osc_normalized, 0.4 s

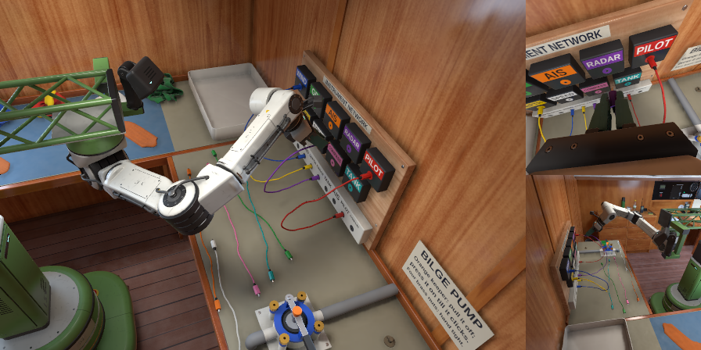R 921 -136 1189, 74 -7 -67, -10 -100 0, 14. Base. Camera 453 -827 1865, 28 64 -71, 94 -34 5

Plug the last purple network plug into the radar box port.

[0.339, 0.007, -0.231, -0.007, 0.005, 0.129, 1.00, 0.000, 0.000, 0.000]
